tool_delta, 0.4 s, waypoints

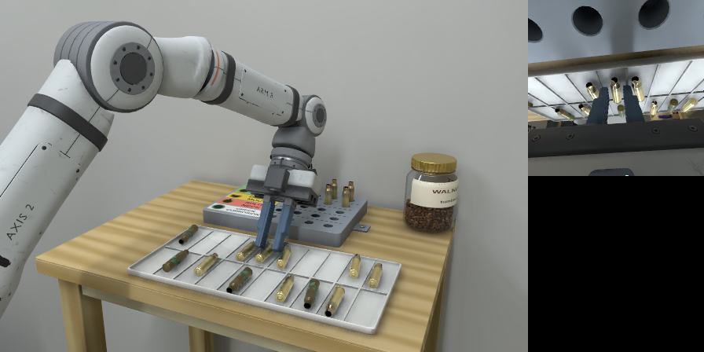R 9 331 725, -25 82 -52, 90 0 -44, 19. Camera 355, 0 29 96, 100 0 0

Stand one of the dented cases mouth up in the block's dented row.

R498500497501503499490
